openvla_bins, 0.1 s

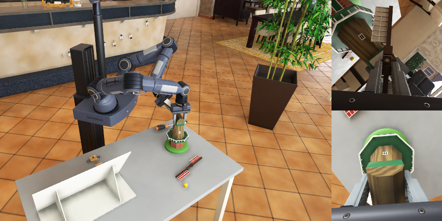R 81 67 1471, -5 85 52, -96 9 -25, 51. L 46 -5 1521, 62 74 -25, 72 -67 -19, 15. Base. Camera 1018, 5 -85 -52

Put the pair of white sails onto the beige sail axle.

128 128 128 128 128 128 96 129 130 125 128 128 128 1 128 128 128
